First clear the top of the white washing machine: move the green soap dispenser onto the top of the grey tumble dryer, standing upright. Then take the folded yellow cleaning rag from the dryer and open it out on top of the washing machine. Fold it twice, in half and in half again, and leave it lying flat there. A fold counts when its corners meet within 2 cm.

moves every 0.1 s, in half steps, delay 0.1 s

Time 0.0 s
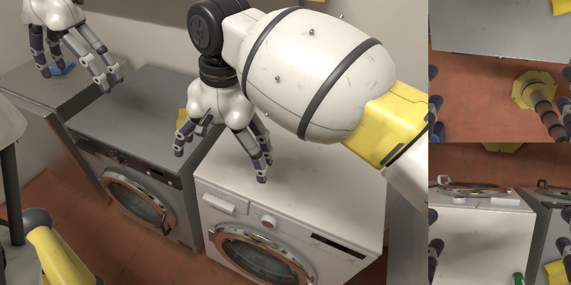C547 R500625356500600500408500540202t529383735i529616735m471616735r471384735e568559262 L393598420500600500592500460202t529617735i529383735m471383735r471617735e299538352

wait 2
L496502502
L492504501
L487508501502498499500
L483510501e480518500
L477512502502496499500e475524503
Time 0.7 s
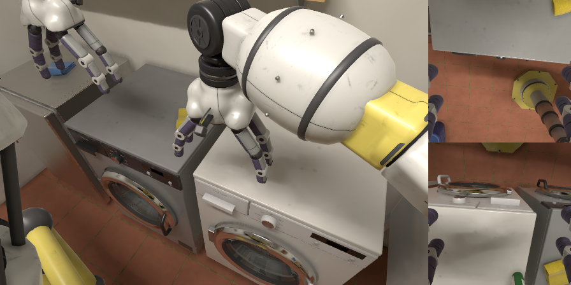C547 R500625357500600500408500540202t529383735i529616735m471616735r471384735e568559262 L391599420500600501592500461202t529617735i529383735m471383735r471617735e297540352

L474516505e473528503
L471520504502496499500e471532504
L469524503502496499500e467538504
L467526504503496501500e465540505
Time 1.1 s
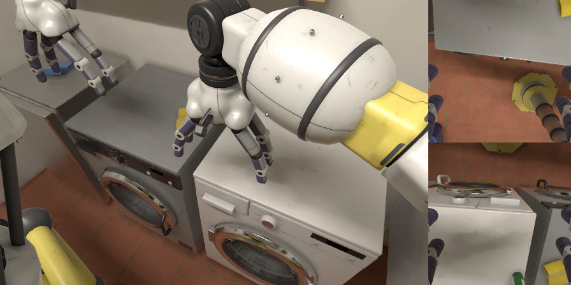C547 R500625356500600500408500540202t529383735i529616735m471616735r471384735e568559262 L386603421501600502593500464202t529617735i529383735m471383735r471617735e290547352

L468530506504496500500e466546507
L469532505504496500500e464550507
L469536505504496500500e465554509
L472538506504496500500e466558513
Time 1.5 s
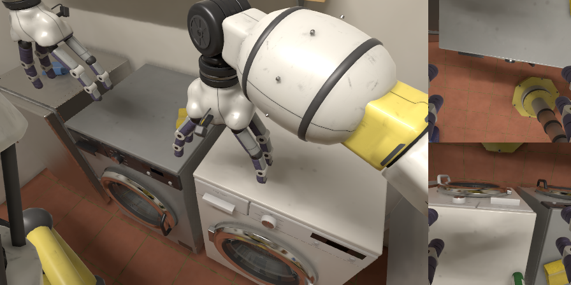C547 R500625356500600500408500540202t529383735i529616735m471616735r471384735e568559262 L379609422502600505594500466202t529617735i529383735m471383735r471617735e282558354

L478540505504498498500e469560514
L483542506504498500500e471564518
L487542506506498499500e474566520
L494542505506498499500e478568523
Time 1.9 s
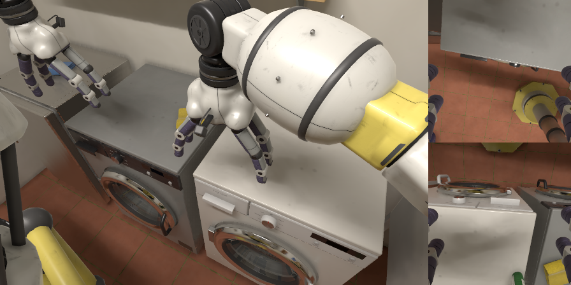C547 R500625356500600500408500540202t529383735i529616735m471616735r471384735e568559262 L375617423503600509595500468202t529617735i529383735m471383735r471617735e276572357

L501542506508500499500e483570525
L507540506508500499500e486572528
L511536506508502499500e492570532
L518534505510502498500e499570536
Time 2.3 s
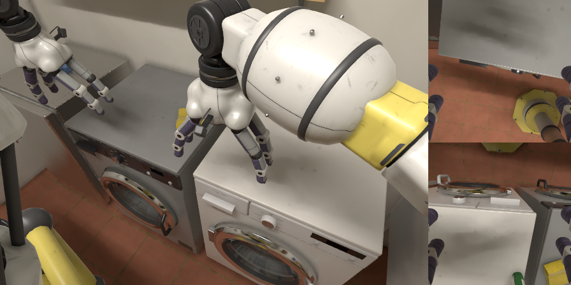C547 R500625357500600500408500540202t529383735i529616735m471616735r471384735e568559262 L375625425506599515595499469202t529617735i529383735m471383735r471617735e273587362

L524532505510502498500e504568538
L530528504512502497500e508566538
L535524504512502497500e514564542
L537520503512504497500e519558542
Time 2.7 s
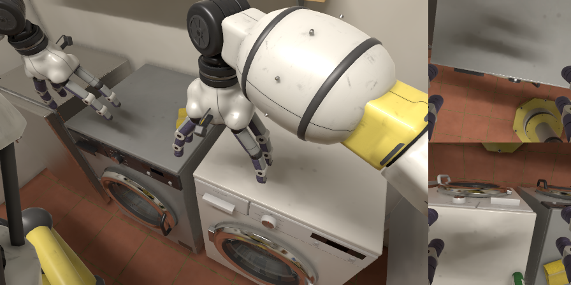C547 R500625357500600500408500540202t529383735i529616735m471616735r471384735e568559262 L381632426509597524595499467202t529617735i529383735m471383735r471617735e274600370

L541516504512504497500e521556543
L543510503512504497500e526550543
L544506500513504494500e526548539
L542502501513504494500
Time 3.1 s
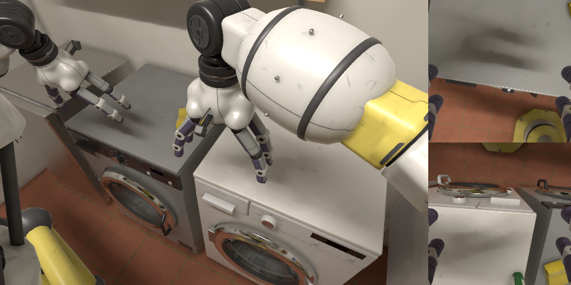C547 R500625357500600500408500540202t529383735i529616735m471616735r471384735e568559262 L390634427512594532594500465202t529617735i529383735m471383735r471617735e278610378

L543500498511504495500
L542498496511504495500
L539496498511504495500
L533494496509504496500
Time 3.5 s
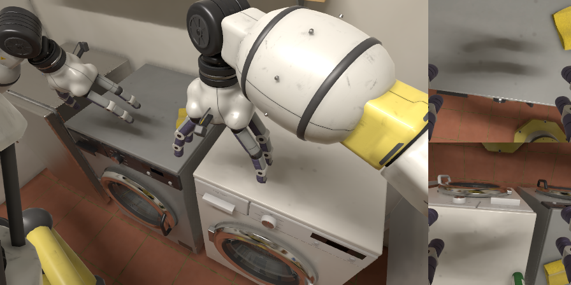C547 R500625357500600500408500540202t529383735i529616735m471616735r471384735e568559262 L399634427516590540593500463202t529617735i529383735m471383735r471617735e283616384

L531494497509504496500
L530494498507502497500e519516518
L523492496507502497500e515510515
L518492496505502498500e510506508
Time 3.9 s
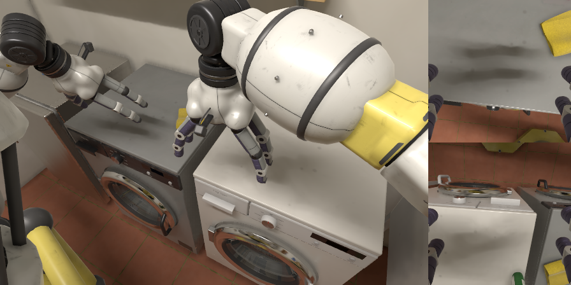C547 R500625357500600500408500540202t529383735i529616735m471616735r471384735e568559262 L405632427519587545592500461202t529617735i529383735m471383735r471617735e288620389

L514498498504502498500e507506506
L509498500e506502504
hold
L502498499
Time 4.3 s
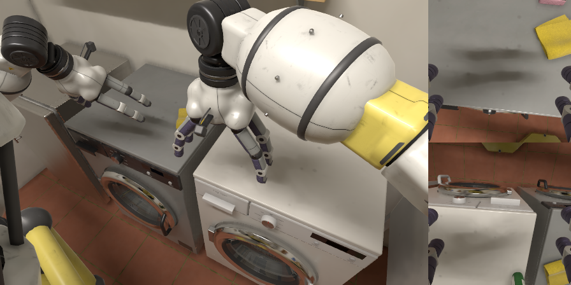C547 R500625356500600500408500540202t529383735i529616735m471616735r471384735e568559262 L407632426520587546592500461202t529617735i529383735m471383735r471617735e290621391

hold
hold
R502500499t500501500i500499500m500499500r500501500 L503500501t500499500i500501500m500501500r500499500
R514498496504494500500t500512500i500488500m500488500r500512500 L523504496504500498500t500488500i500512500m500512500r500488500
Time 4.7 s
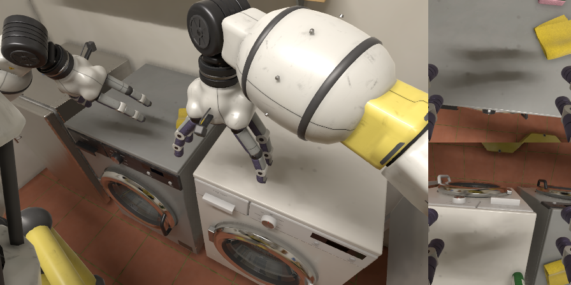C547 R500625356500600500408500540202t529383735i529616735m471616735r471384735e568559262 L407631426520587546592500461202t529617735i529383735m471383735r471617735e290621391

R528496494510486502500e519502489 L549510496505498498500e552528542
R548492489516478506500t500510500i500489500m500489500r500511500e566512453 L577518492510498498500t500490500i500511500m500511500r500489500e592544568
R557492485521474508500t500506499i500490499m500490499r500510499 L597518492514496496500t500494500i500511500m500511500r500489500e625550582
R567488483523472507500t500505500i500489500m500489500r500511500 L613522489514496496500t500495500i500511500m500511500r500489500e628528576
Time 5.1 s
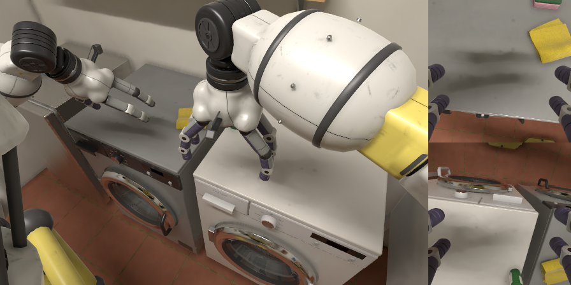C547 R506624356498600507404496529181t529396735i529603735m471603735r471397735e579560254 L417634426522584550592499461182t529604735i529397735m471397735r471603735e305628402

R568492480521472508500t500506500i500489500m500489500r500511500 L612524487514496498500t500495500i500511500m500511500r500489500e614502563
R565490484521472508500t500507500i500488500m500488500r500511500 L611524489514496498500t500493500i500511500m500511500r500489500e603482553
R568492485521472508500t500508500i500489500m500489500r500511500 L611522489514498496500t500492500i500511500m500511500r500489500e591470540
R565490484520472506500t500508500i500489500m500489500r500511500 L609522488513498494500t500492500i500511500m500511500r500489500e587462533
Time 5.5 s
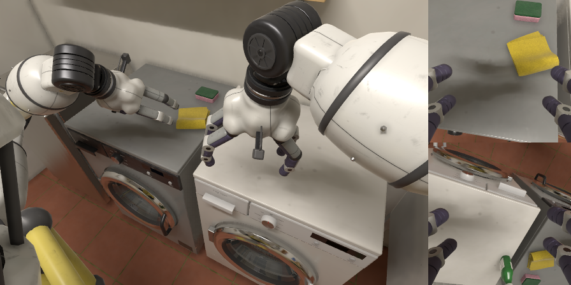C547 R521622352489596524401488504154t529406735i529586735m471586735r471413735e597568239 L443639424520577560594502466156t529594735i529413735m471413735r471587735e328626414

R566492486522472505500t500509500i500489500m500489500r500511500 L609522488515500493500t500492500i500511500m500511500r500489500e583456529
R566492486522472505500t500509500i500488500m500488500r500511500e541534460 L609524488515500493500t500491500i500511500m500511500r500489500e582448522
R568492485521470508500t500509500i500488500m500488500r500511500e566564431 L611522488512500492500t500491500i500511500m500511500r500489500e584440517
R566490486524472509500t500509500i500488500m500488500r500512500 L609522488512500492500t500491500i500512500m500512500r500489500e589436513
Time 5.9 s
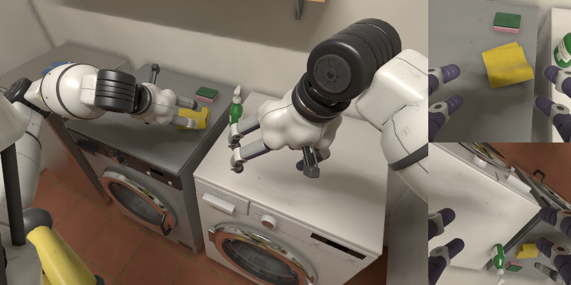C547 R533619350480591535403486480130t529417735i529573735m471573735r471426735e610578226 L465643422521570569595502469132t529583735i529426735m471426735r471574735e349615419

R570496484523472507500t500510500i500488500m500488500r500512500 L609522488512500492500t500491500i500512500m500512500r500488500e588430506
R566494486520472506500t500510500i500488500m500488500r500512500 L609524488512500492500t500490500i500511500m500511500r500489500e594422499
R564492487520472506500t500510500i500488500m500488500r500512500 L608524491512500492500t500490500i500505500m500505500r500495500e598420493
R567492488523472507500t500510500i500488500m500488500r500512500 L607522489510500493500t500491500i500504500m500504500r500496500e602428487
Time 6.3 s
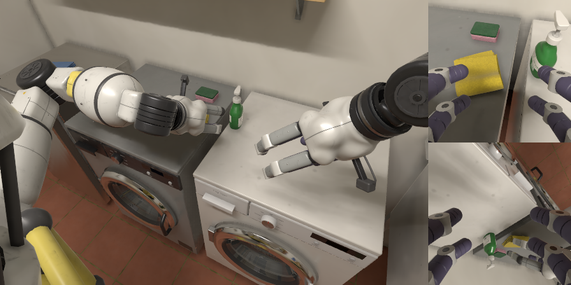C547 R545618348469585542409486461107t529428735i529560735m471560735r471439735e621592213 L485647421521562575596502472110t529573735i529438735m471438735r471562735e370600420

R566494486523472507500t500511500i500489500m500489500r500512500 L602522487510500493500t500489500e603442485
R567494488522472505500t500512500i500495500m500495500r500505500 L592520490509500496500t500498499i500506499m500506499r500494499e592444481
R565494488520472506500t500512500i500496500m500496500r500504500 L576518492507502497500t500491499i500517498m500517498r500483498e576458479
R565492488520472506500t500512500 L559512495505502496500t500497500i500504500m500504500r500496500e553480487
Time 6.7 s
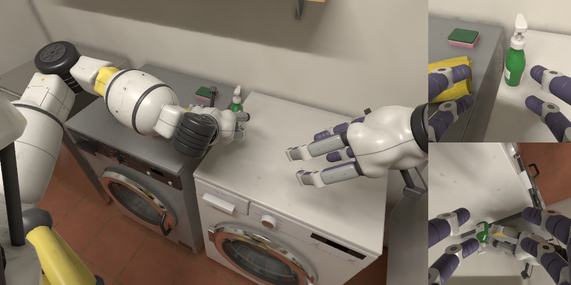C547 R558616345456576547420491440082t529442735i529550735m471550735r471450735e626605203 L505651420521555581597502474096t529564735i529442734m471442734r471558734e392588416

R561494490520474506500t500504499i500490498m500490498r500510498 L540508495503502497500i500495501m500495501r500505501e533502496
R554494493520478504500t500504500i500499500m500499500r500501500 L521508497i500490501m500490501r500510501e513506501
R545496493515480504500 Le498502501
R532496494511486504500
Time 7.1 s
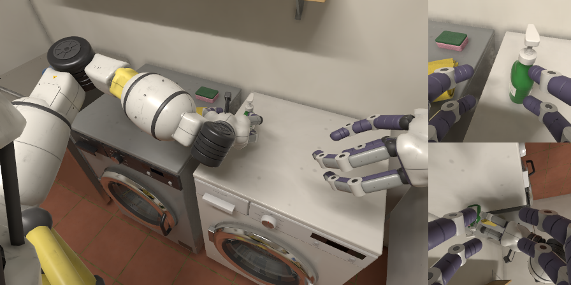C547 R571614343443567548434498425069t529451735i529546734m471546734r471454734e628615200 L512652419521553582597501474093t529560735i529441735m471441735r471559735e397588415

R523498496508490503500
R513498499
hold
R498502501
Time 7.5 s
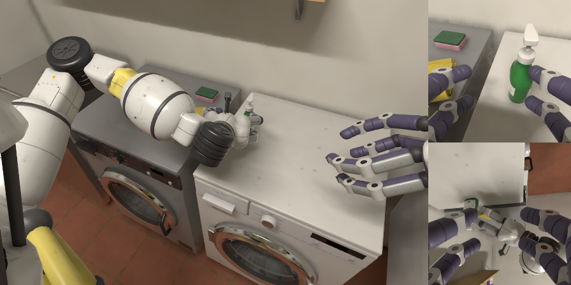C547 R574613342440564548438500422070t529452735i529547735m471547735r471452735e628618200 L512652419522553582596500474094t529560735i529441735m471441735r471560735e397588415

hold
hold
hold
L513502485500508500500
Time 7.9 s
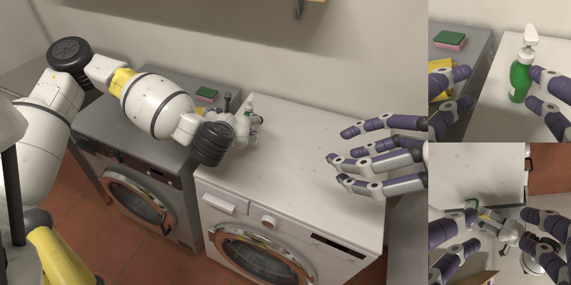C547 R574614343440564548438500422070t529452735i529547735m471547735r471452735e628618199 L512652419522553582596500473094t529560735i529441735m471441735r471560735e397588415

L527506472500516500500
L538516477500520500500
L541526495500518500500
L537536525499512498500
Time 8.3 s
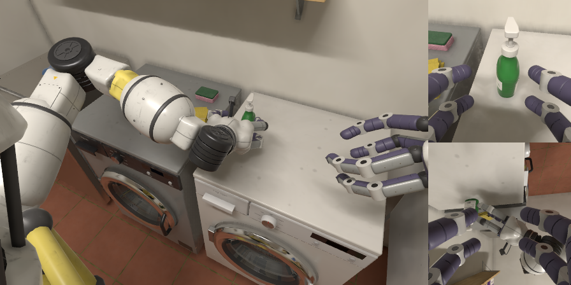C547 R574614342440564548438500422070t529452735i529547735m471547735r471452735e628617199 L519655415531553579593501463094t529560735i529441735m471441735r471560735e398590415

L532540547
L524540557
L519536553
L515526539e489510505
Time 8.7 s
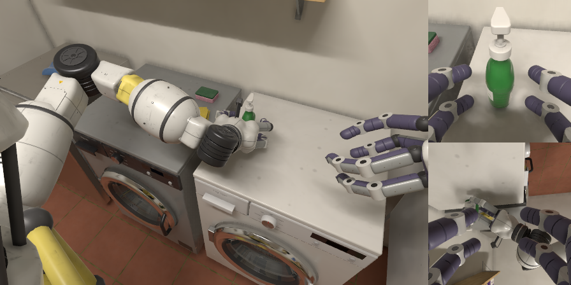C547 R574614343440564548438500422070t529452735i529547735m471547735r471452735e628617200 L525662425533553578592500461094t529560735i529441735m471441735r471560735e397595417

L510518528e493506503
L505508515
hold
hold
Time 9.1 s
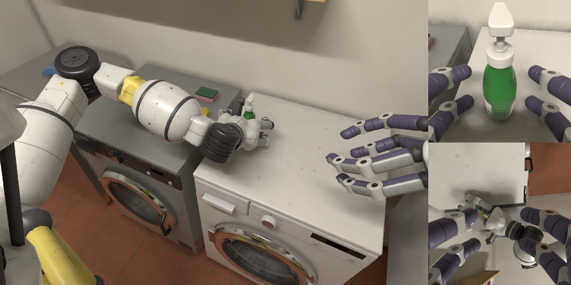C547 R574613343440564548438500422070t529452735i529547735m471547735r471452735e628617199 L526665428533553578592500461094t529560735i529441735m471441734r471560735e396596417

Lm500499500
Lt500495500i500505500m500505500r500495500
hold
Lt500495500i500505500r500495500
Lt500495500i500505500m500505500r500495500
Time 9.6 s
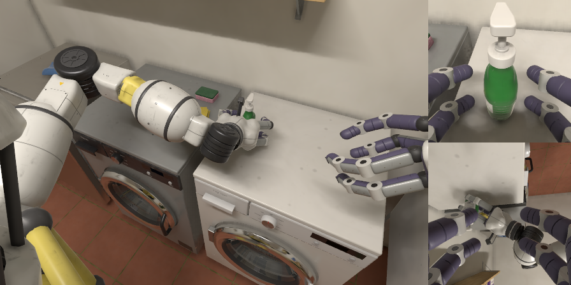C547 R574614343440564548438500422070t529452735i529547735m471547735r471452735e628617200 L526665428534553578592500461086t529556735i529444735m471444735r471557735e396596417

Lt500495500i500505500m500505500r500495500
Lt500494500i500505500m500505500r500495500
Lt500494500i500505500m500505500r500495500
Lt500494500i500505500m500505500r500495500
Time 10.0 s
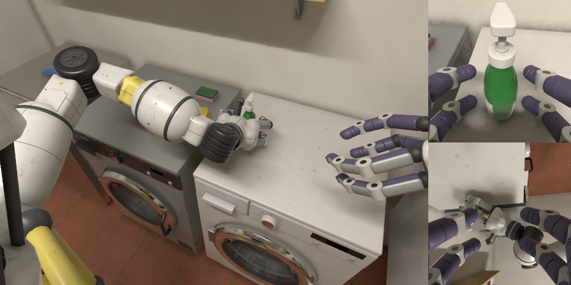C547 R574614343440564548438500422070t529452735i529547735m471547735r471452735e628617200 L526665428534553578592500461075t529550735i529449735m471448735r471553735e396596417

Lt500494500i500505500m500505500r500495500
Lt500494500i500505500m500505500r500494500
Lt500494500i500505500m500505500r500494500
Lt500494500i500505500m500505500r500494500
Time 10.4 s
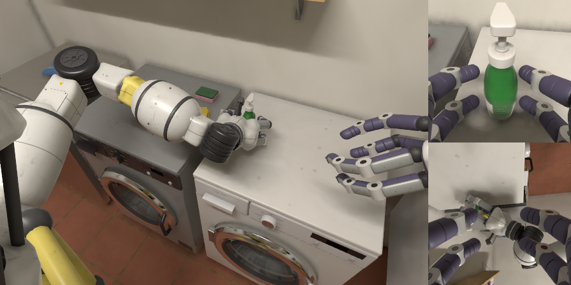C547 R574614343440564548438500422070t529452735i529547735m471547735r471452735e628617200 L526665428534553578592500461061t529542735i529455735m471452735r471547735e396596417

Lt500494500i500505500m500505500r500494500
Lt500494500i500505500m500505500r500494500
Lt500494500i500505500m500506500r500494500
Lt500494500i500505500m500506500r500494500
